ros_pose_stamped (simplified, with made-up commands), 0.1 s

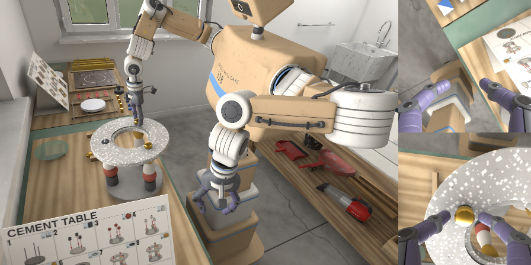R 418 -156 1067, 0 0 -100, -9 100 0, 39, tips 0 -29 146, 0 28 146. L 332 380 1102, 0 -1 -100, 90 -43 1, 42, tips 0 29 146, 0 -29 146. Base. Camera 572 700 1634, -38 -72 -59, -91 41 8
right_pose: {position: {x: 0.4176, y: -0.1559, z: 1.0671}, orientation: {x: -0.044, y: 0.999, z: -0.002, w: 0.002}}
right_gripper: {position: 0.0394}
right_thumb: {thumb_x: 0.0000, thumb_y: -0.0285, thumb_z: 0.1458}
right_index: {index_x: 0.0000, index_y: 0.0275, index_z: 0.1464}
left_pose: {position: {x: 0.3321, y: 0.3797, z: 1.1021}, orientation: {x: 0.847, y: 0.532, z: 0.000, w: 0.004}}
left_gripper: {position: 0.0417}
left_thumb: {thumb_x: 0.0000, thumb_y: 0.0295, thumb_z: 0.1457}
left_index: {index_x: 0.0000, index_y: -0.0288, index_z: 0.1462}
base: {forward: 0.0000, left: 0.0000, turn_left: 0.000}

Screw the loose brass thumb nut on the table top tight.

right_pose: {position: {x: 0.4180, y: -0.1557, z: 1.0671}, orientation: {x: -0.277, y: 0.961, z: -0.002, w: 0.001}}
right_gripper: {position: 0.0398}
right_index: {index_x: 0.0000, index_y: 0.0283, index_z: 0.1466}
left_pose: {position: {x: 0.3319, y: 0.3798, z: 1.1020}, orientation: {x: 0.847, y: 0.532, z: 0.000, w: 0.003}}
left_gripper: {position: 0.0423}
left_thumb: {thumb_x: 0.0000, thumb_y: 0.0297, thumb_z: 0.1456}
left_index: {index_x: 0.0000, index_y: -0.0289, index_z: 0.1461}
